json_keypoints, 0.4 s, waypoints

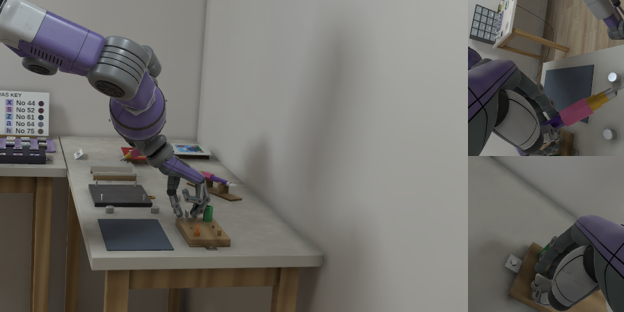R 509 18 41, 7 0 -100, 100 1 7, 17, tips 15 31 124, 24 63 126, 6 63 126, -10 40 66. L 427 164 169, 41 -29 -87, 62 78 3, 7, tips 15 -36 123, 25 -57 126, 7 -58 125, -10 -42 56. Base. Camera 217 -1682 528, 22 96 -20, 97 -21 8
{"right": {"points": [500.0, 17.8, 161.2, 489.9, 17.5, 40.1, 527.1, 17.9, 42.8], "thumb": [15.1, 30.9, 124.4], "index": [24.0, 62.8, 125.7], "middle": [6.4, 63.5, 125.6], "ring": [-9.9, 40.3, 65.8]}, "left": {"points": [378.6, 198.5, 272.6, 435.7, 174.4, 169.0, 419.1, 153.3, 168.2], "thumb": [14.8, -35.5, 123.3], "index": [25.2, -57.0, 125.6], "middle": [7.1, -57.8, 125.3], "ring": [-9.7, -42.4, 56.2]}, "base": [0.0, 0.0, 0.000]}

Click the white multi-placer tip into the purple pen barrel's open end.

{"right": {"points": [499.5, 17.1, 156.3, 491.6, 17.3, 35.4, 525.6, 17.5, 38.0], "thumb": [15.1, 32.8, 124.4], "index": [24.0, 58.7, 125.8], "middle": [6.4, 60.4, 125.6], "ring": [-9.9, 39.9, 65.6]}, "left": {"points": [378.5, 198.4, 273.3, 433.4, 171.7, 169.6, 421.1, 155.9, 169.0], "thumb": [23.1, -79.4, 95.4], "index": [18.0, -31.7, 112.4], "middle": [4.1, -33.5, 110.0]}, "base": [0.0, -0.1, 0.000]}
